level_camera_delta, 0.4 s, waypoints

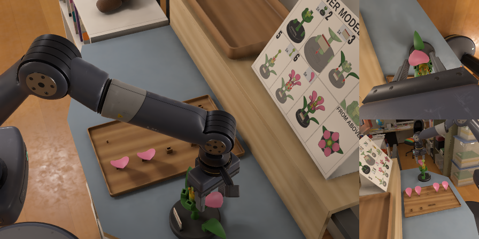R 71 935 632, 0 100 -1, -78 -1 -63, 56. Base. Camera 1098, 0 73 68, 100 0 0

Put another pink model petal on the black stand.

R500488500500500500499 B500500500
